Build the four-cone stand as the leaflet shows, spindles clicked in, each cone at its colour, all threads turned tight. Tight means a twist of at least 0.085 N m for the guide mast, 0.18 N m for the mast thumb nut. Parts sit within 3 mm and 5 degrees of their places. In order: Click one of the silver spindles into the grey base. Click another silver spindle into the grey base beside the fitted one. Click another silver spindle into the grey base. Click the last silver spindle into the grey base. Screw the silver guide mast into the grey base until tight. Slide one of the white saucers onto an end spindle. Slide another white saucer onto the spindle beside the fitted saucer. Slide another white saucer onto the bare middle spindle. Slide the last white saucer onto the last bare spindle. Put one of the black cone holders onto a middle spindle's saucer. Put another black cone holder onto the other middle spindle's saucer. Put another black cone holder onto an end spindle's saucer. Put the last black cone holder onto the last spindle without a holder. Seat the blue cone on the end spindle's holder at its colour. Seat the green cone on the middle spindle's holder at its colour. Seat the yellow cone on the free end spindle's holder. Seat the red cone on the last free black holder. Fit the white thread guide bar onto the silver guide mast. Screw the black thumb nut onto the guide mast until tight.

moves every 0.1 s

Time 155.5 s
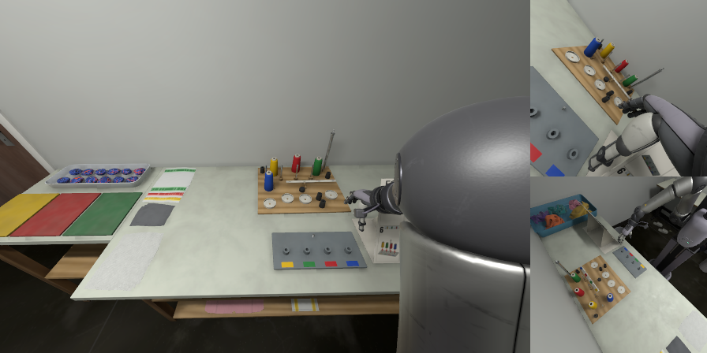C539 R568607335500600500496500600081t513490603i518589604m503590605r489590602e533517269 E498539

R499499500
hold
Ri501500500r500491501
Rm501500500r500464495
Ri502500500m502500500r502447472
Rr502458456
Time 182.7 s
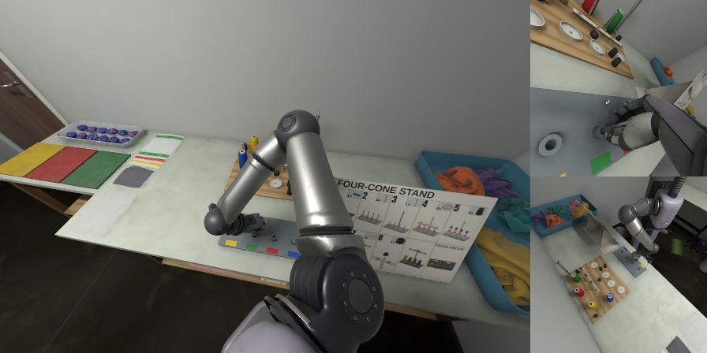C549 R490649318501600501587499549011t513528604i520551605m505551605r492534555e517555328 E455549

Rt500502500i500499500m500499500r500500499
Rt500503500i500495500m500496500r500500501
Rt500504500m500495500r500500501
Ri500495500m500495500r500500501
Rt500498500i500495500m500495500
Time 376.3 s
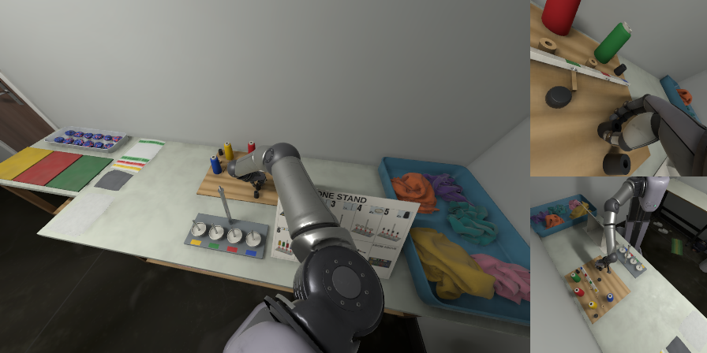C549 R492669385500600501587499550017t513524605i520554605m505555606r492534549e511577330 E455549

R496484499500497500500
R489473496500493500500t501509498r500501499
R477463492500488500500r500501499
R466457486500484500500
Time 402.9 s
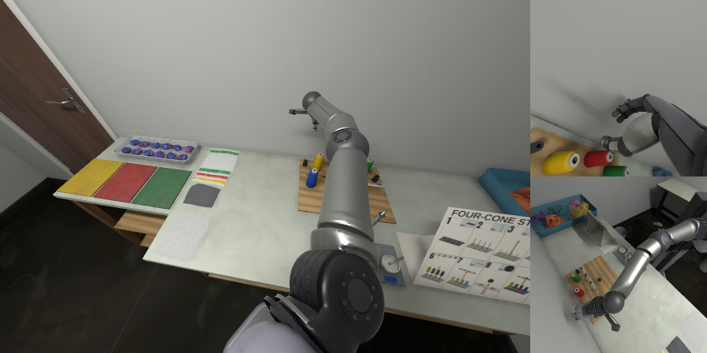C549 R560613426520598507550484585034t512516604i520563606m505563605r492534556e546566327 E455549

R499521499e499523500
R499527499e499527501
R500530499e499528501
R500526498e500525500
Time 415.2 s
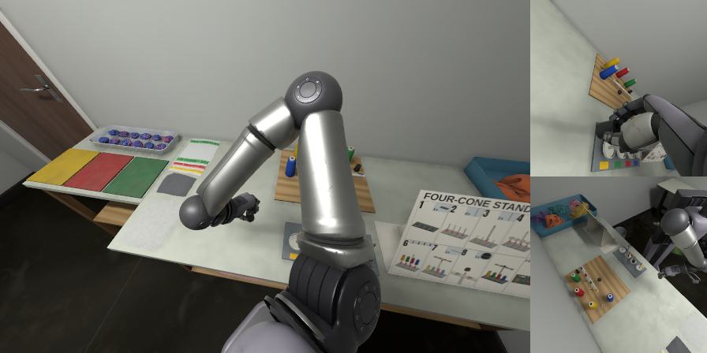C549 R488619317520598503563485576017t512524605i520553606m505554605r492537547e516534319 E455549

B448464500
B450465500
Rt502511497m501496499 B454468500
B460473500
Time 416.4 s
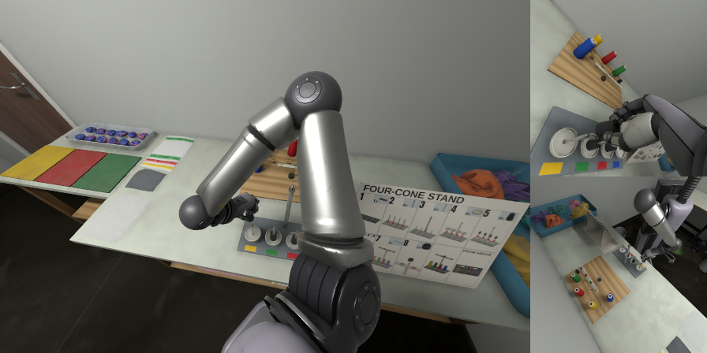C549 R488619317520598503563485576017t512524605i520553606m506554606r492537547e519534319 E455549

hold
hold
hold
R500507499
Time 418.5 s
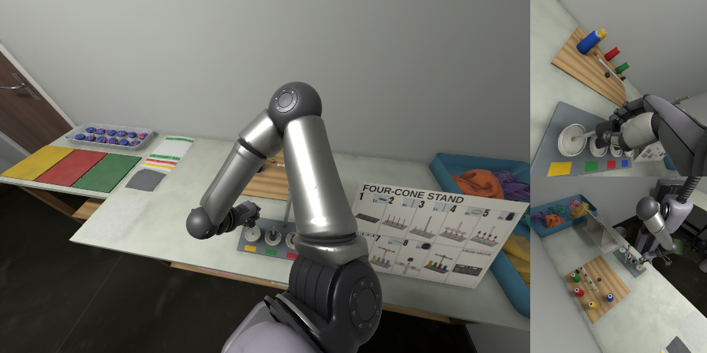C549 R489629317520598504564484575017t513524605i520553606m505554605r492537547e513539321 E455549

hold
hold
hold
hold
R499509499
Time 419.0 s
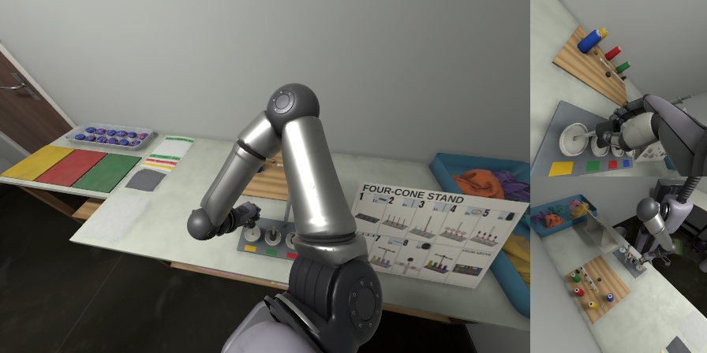C549 R489630317520598504564484575017t513524605i520553606m505554605r492537547e512539321 E455549

R499520499
R499531499
R499536499
R500535499
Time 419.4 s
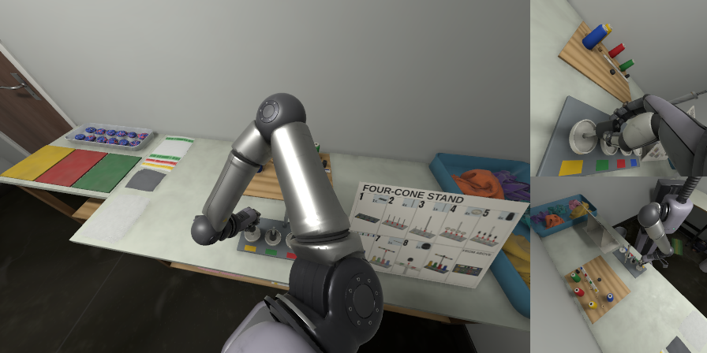C549 R489639317520598504564483575017t513524605i520553606m505554605r492537547e506545322 E455549

R500529499
R500521499
R500514499
hold
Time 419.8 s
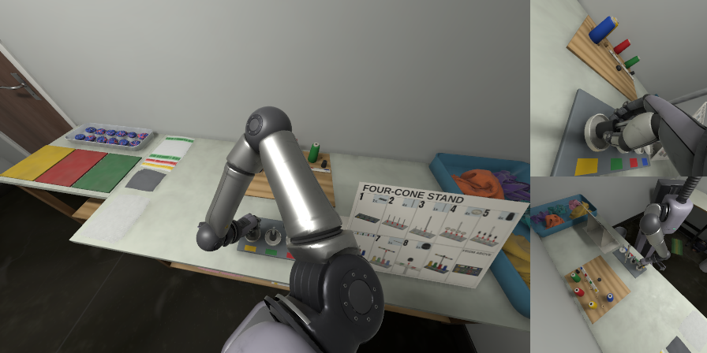C549 R489648317520598504564484575017t513524605i520553606m505554605r492537547e502551323 E455549

Rt501509498i499494498m500497499
Rt500503500i500498500m500499500
Rt500499500i500501500m500501500
Rt500498500i500502500m500502500
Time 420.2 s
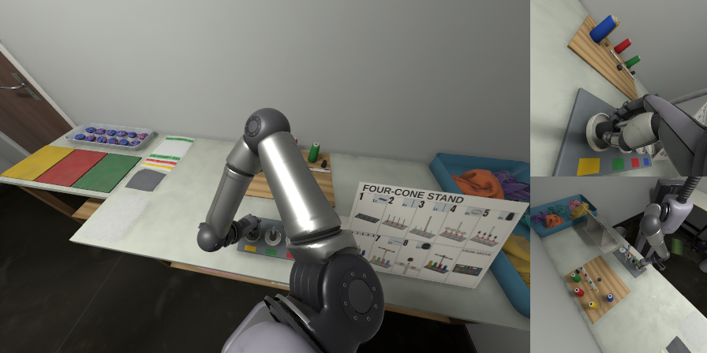C549 R489648317520598504564484575019t512523605i520554606m505555605r492537547e501551324 E455549

Rt500497500i500503500m500503500
Rt500496500i500504500m500504500
Rt500495500i500507500m500506500r500499504
Rm500504500r500497505
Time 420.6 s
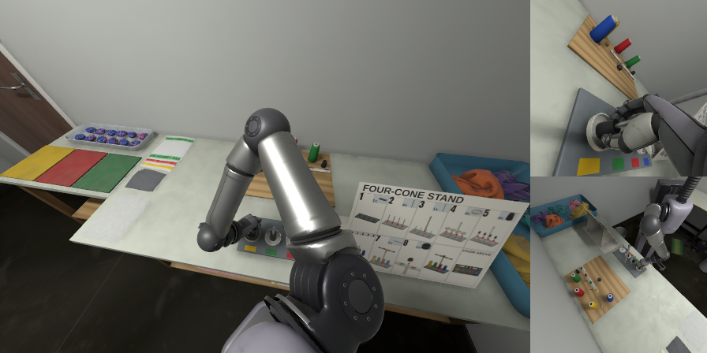C549 R489648317520598504564484575028t512519605i520559606m505559605r492536548e501551324 E455549

Rt500498499i500503499r500498506
Rr500499504
Rr500500503
Rr500500502
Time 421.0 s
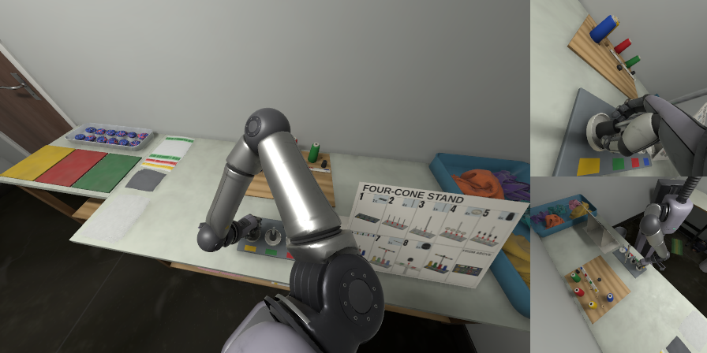C549 R489648317520598504564484575032t512517604i520562605m505561605r492534555e501551324 E455549

hold
hold
Re507508505
R499500499e519519513
Re527530517
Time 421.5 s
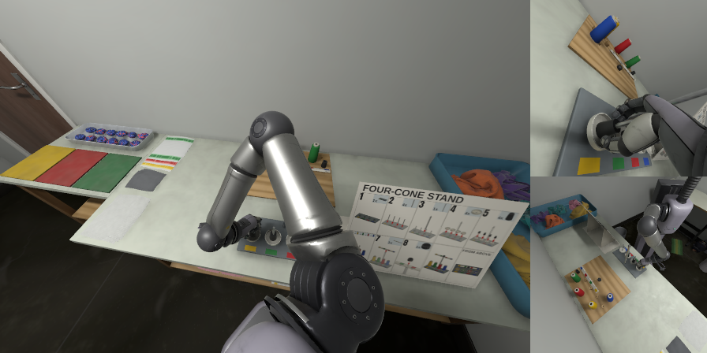C549 R488648317520598504564484575032t512517604i520562605m505561605r492534555e504554325 E455549

Re529535516
Re528536513
Re526534510
hold
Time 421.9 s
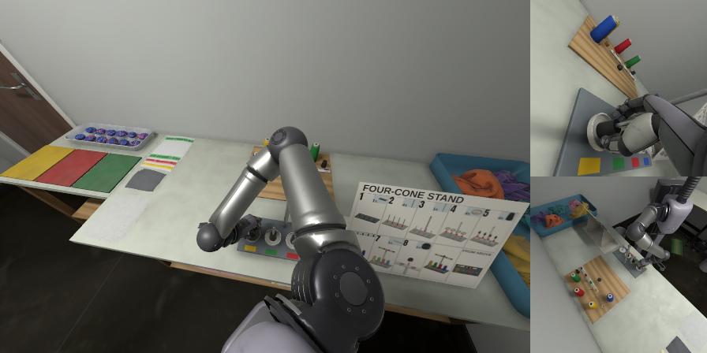C549 R488648317520598504564484575032t512517604i520562605m505561605r492534555e513565330 E455549

hold
R500499499
hold
hold
R500488499t500499500i500501500m500501500
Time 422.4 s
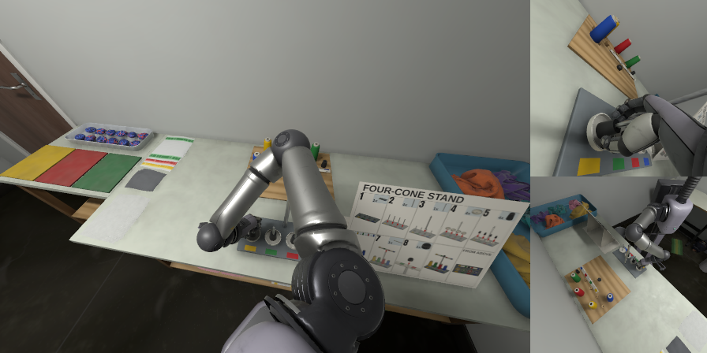C549 R489648317520598504564484575032t512517604i520562605m505561605r492534555e515568331 E455549

R500474500500502500500e505477498
R501457504500506500500e509459494
R503447509500509500500e515447490
R507443519500512501500e525443485
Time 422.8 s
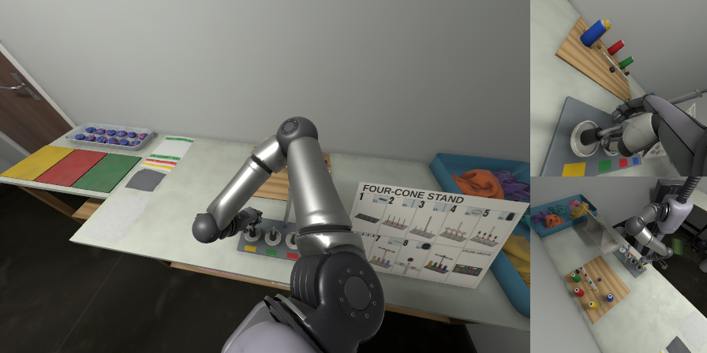C549 R489636318520598503568484572034t512516604i520563605m505562605r492534555e518557329 E455549

R511445529500513502500e536453484
R515452540500512503500e545470486
R518460547500510503500
R522469552500509503500
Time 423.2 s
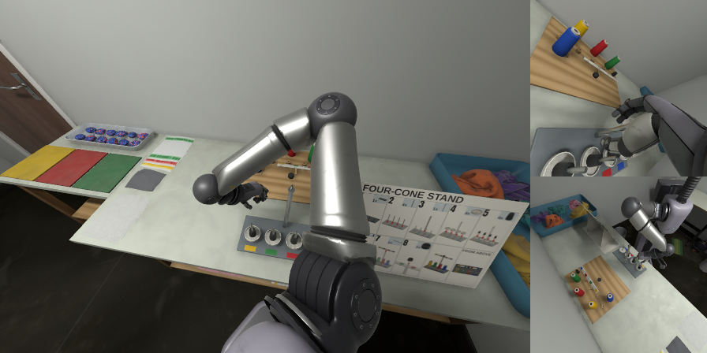C549 R493619331517599500578487561034t512516604i520563605m505562605r492534555e533544324 E455549

R525475554500508504500
R530482554501506504500
R534487554501505504500
R538492552501503504500
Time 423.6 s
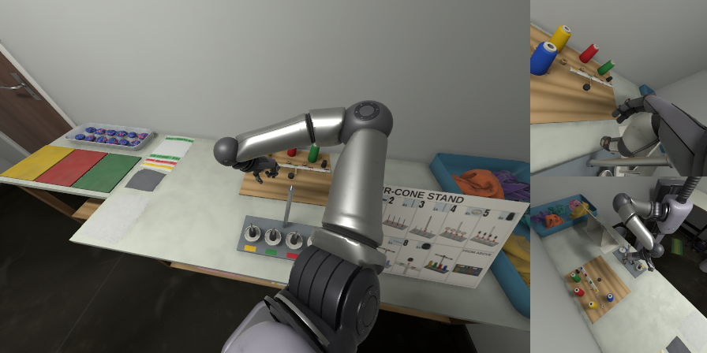C549 R503612350511599498583491555034t512516604i520563605m505562605r492534555e548548322 E455549

R541494551501503504500
R543497549501502504500
R545499548502502503500
R546501547502501503500e526533493
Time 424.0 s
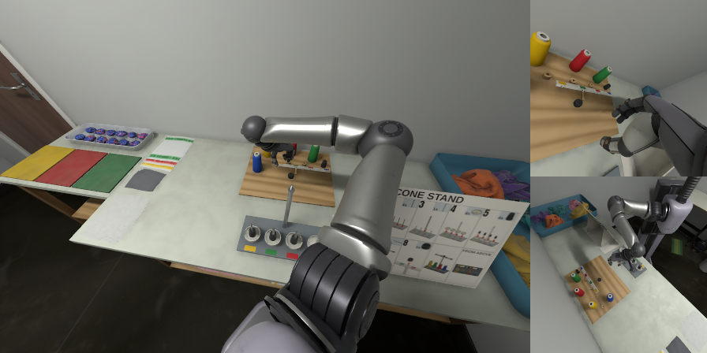C549 R517611367506600498585496552034t512516604i520563605m505562605r492534555e560556319 E455549

R546503547502500503500e520536495
R547504546501500504500e517537495
R548505546501500503500e511530497
R549506545501501502500
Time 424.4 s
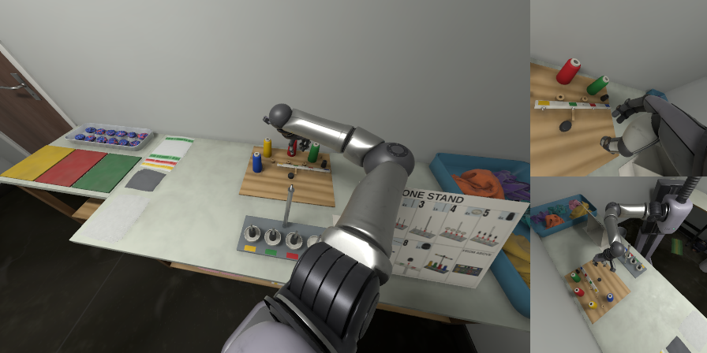C549 R533612384501600498586500552034t512516604i520563605m505562605r492534555e566568317 E455549

R549508544
R548509544
R547511544
R545514543
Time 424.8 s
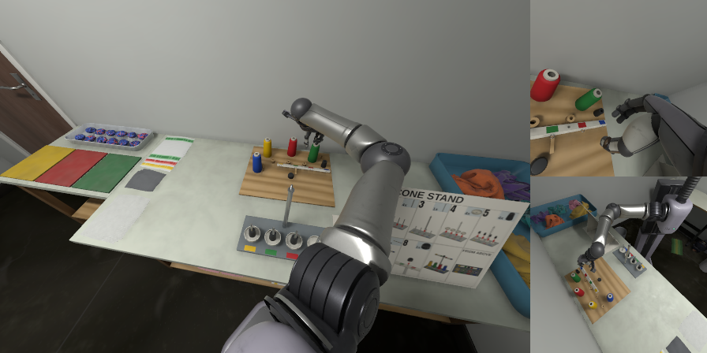C549 R550616399500600498586501551034t512516604i520563605m505562605r492534555e564567319 E455549

R542517541502500499500
R531520532
R519519522
R508514511
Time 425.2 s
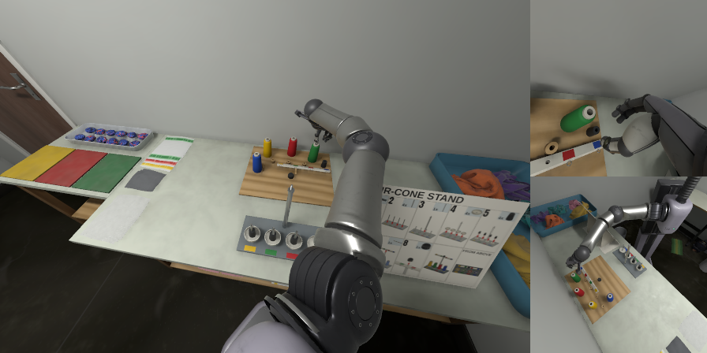C549 R563623410500600499586501550034t512516604i520563605m505562605r492534555e554565324 E455549

hold
hold
hold
hold
hold
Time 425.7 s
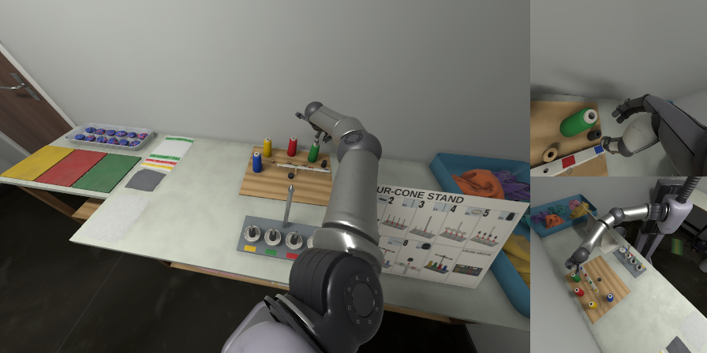C549 R564625412500600500586500551034t512516604i520563605m505562605r492534555e552566325 E455549

B499500500
B492495500
B482488500
B475484500
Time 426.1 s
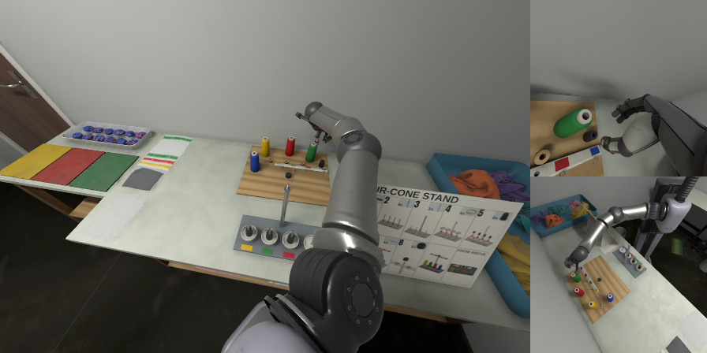C549 R564625412501600500586500551034t512516604i520563605m505562605r492534555e552566325 E455549

B478487500
hold
hold
hold
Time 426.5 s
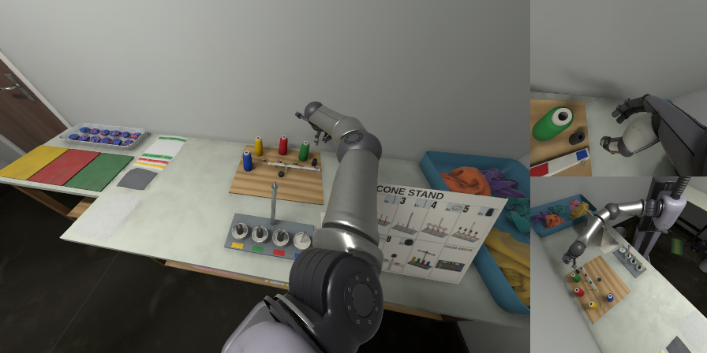C549 R563625412500600500586500551034t512516604i520563605m505562605r492534555e552565325 E455549

hold
hold
hold
hold
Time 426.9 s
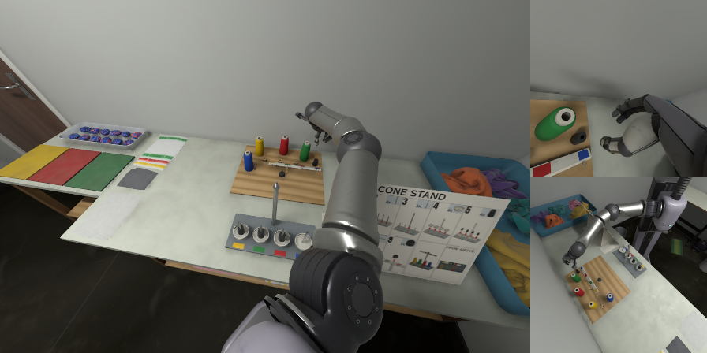C549 R563625412500600500586500551034t512516604i520563605m505562605r492534555e552566325 E455549

hold
hold
hold
R500500498
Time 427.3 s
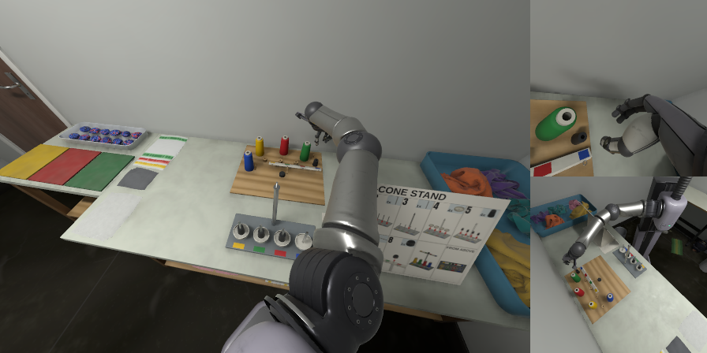C549 R564625412500600500586500551034t512516604i520563605m505562605r492534555e552566325 E455549

R500509498
R500520498
R501534498
R501542498
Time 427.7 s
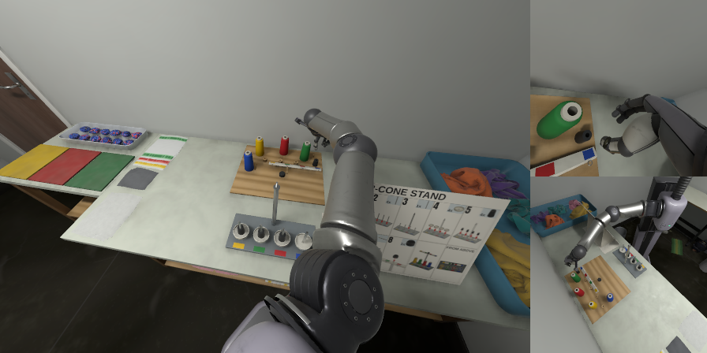C549 R564633412500600500586500551034t512516604i520563605m505562605r492534555e551568326 E455549

R501540498
R501531498
R501518498
hold
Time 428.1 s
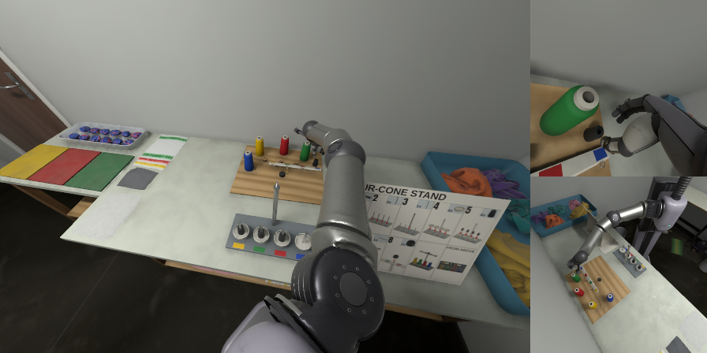C549 R564643411500600500586500551034t512516604i520563605m505562605r492534555e547573327 E455549

hold
hold
hold
R499506499501500501500
R500513499
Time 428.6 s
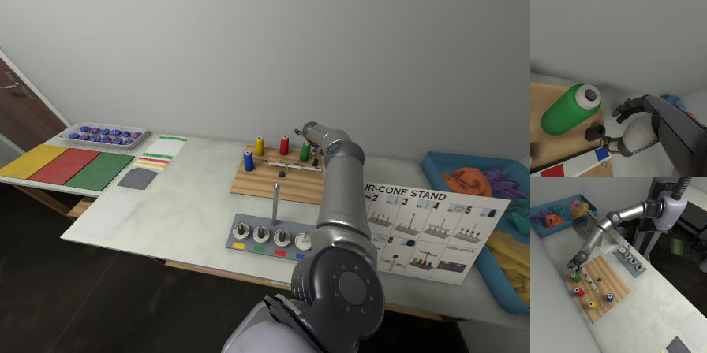C549 R564645412500600500586500551034t512516604i520563605m505562605r492534555e547573328 E455549

R500519499
R500521499
R499520499
R499517499
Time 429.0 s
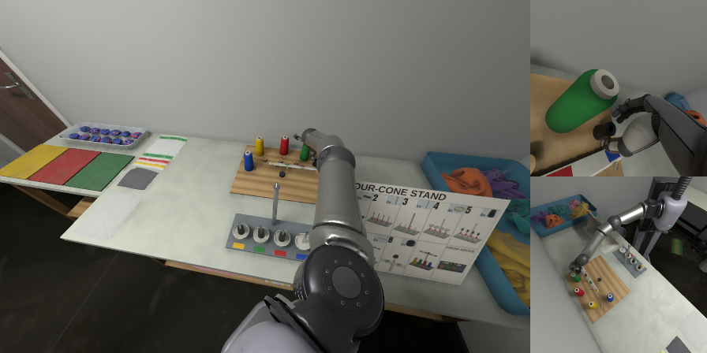C549 R565652412499600500586500551034t512516604i520563605m505562605r492534555e544578328 E455549

R500510499
hold
hold
Rt501504500i500496500m500495500
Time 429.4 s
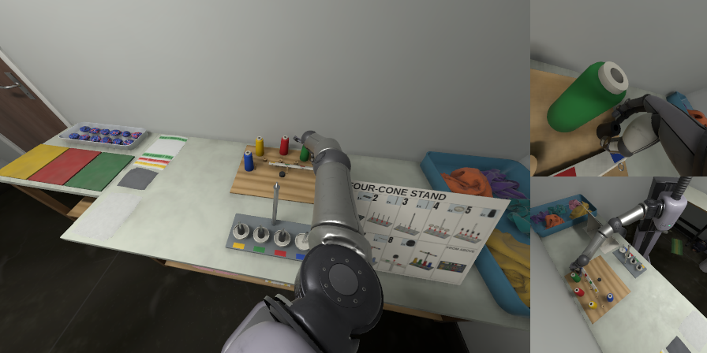C549 R564654412499600500586500551034t512516604i520563605m505562605r492534555e542581329 E455549

Rt501505500
Ri500496500m500495500
Rt500504500i500496500m500495500
Rt500503500i500496500m500495500
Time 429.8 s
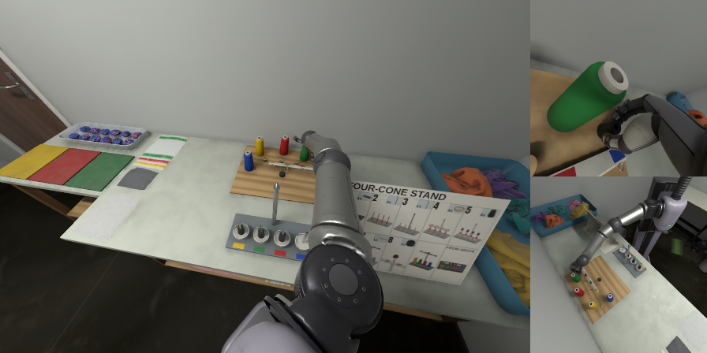C549 R565654412499600500586500551022t513521604i520557605m505555606r492534555e542581329 E455549

Rt500503500i500496500m500494500
Rt500501500i500496500m500497499
Rt500499500i500496500m500500499
Ri500495500
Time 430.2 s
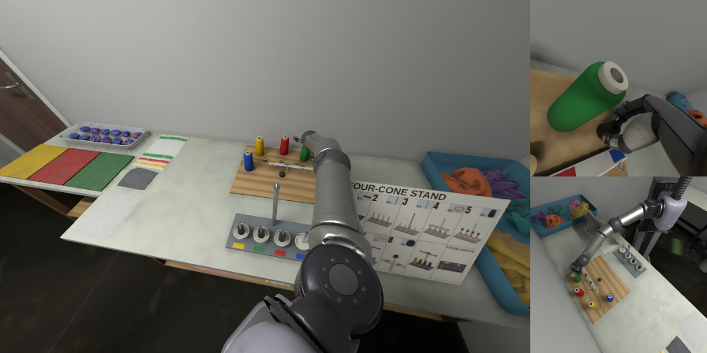C549 R565654412499600500586500551020t513521604i520553605m505553605r492534555e542581329 E455549

Ri500495500
Rt500505499i499499499m500498499
Rt501510498i499499499m500496499r500500498
Rt501508498i499500499m500497499
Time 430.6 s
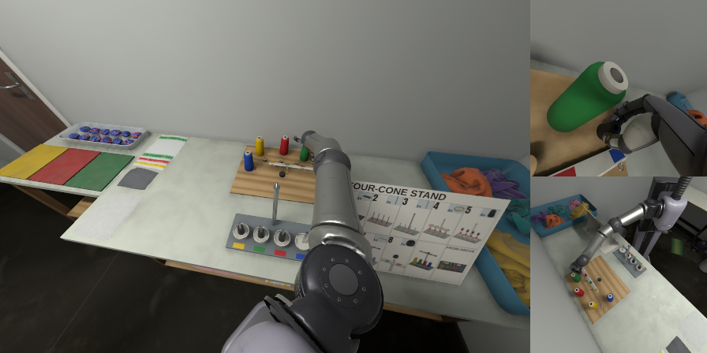C549 R565654412499600500586500551018t513522604i520552605m505553605r492534554e542581329 E455549

Rt501506499i500498499r500500498
Rt500506499i500496499m500497499r500500498
Rr500500498
Ri499497499r500500498
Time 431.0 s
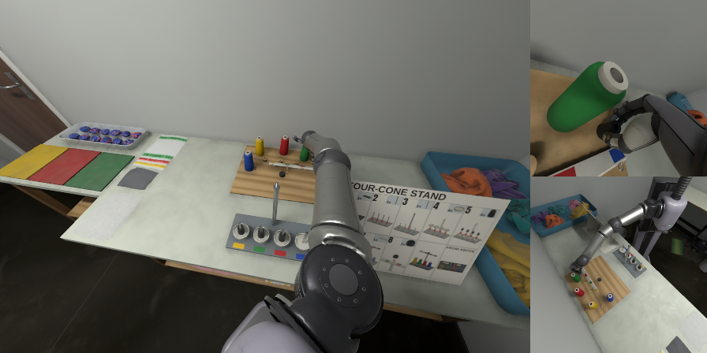C549 R565654412499600500586500551018t513522604i520552605m505553605r492534552e542581329 E455549

Rt500507499r500500498
hold
R499492498
R498481496r500501499
R493467491
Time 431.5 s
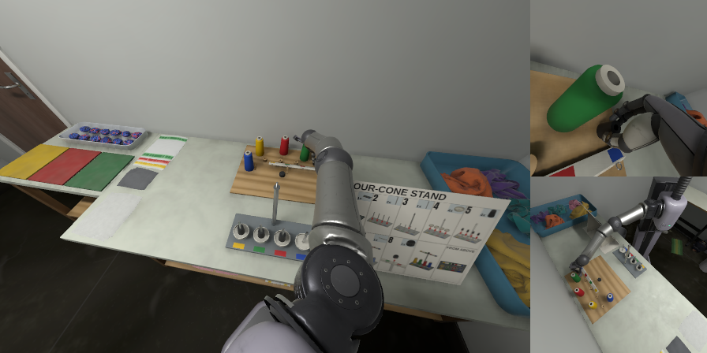C549 R564652411500600500586500551018t513522605i520552605m505553605r492534550e544579328 E455549

R484456483
R474452476e542472482
R464452471t501507498i500496499m500496499r500501499e540484480
R458454469t501509498r500501498e533495482
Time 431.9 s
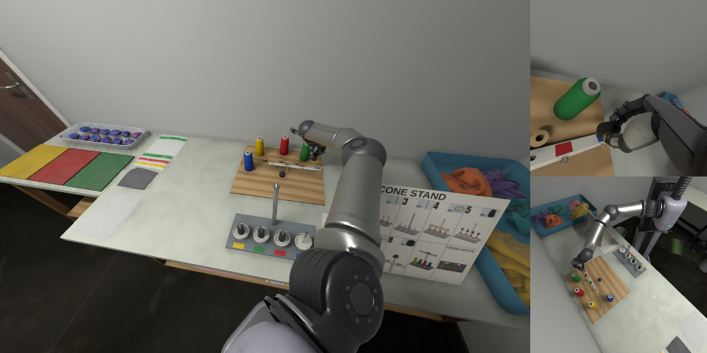C549 R557637405500600500586500551017t513523605i520552605m505553605r492535549e557568323 E455549

R453457468m500495498e523502487
R452461466e514503492
R450464465
R450466464
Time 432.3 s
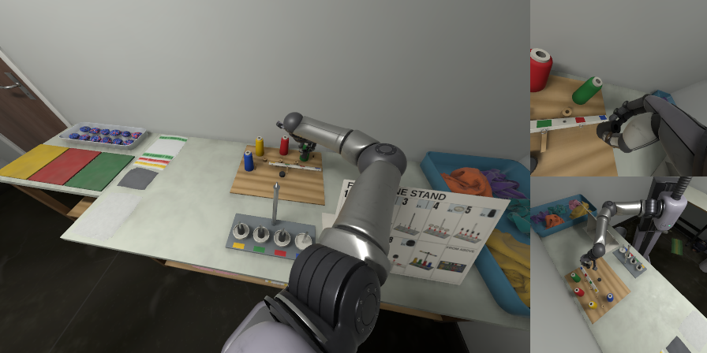C549 R541624394500600501586500551017t513523604i520552605m505552605r492536547e564569319 E455549

R449468464
R449469463
R449469463
R450469461
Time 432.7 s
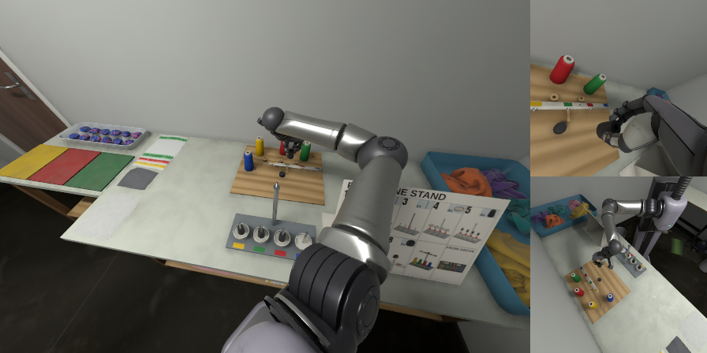C549 R524613381500600501586500551017t513523605i520552605m505552605r492536547e562564320 E455549

R451468460
R453468458
R456467456e478468501
R460467454e477464498
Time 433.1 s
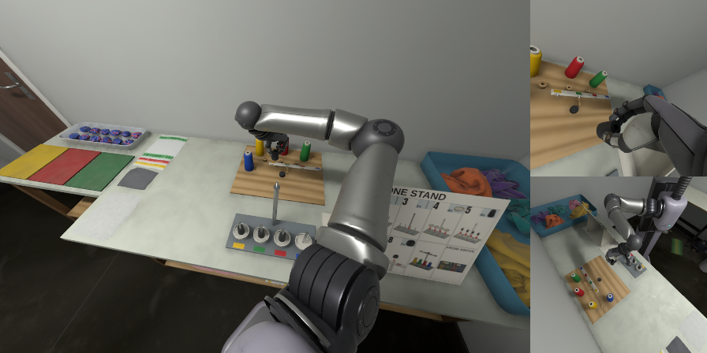C549 R508602367500600501586500551017t513523605i520552605m505552605r492536547e555554321 E455549

R464465451e479461493
R469464448499501500500e482461490
R475464445e486466488
R480466443
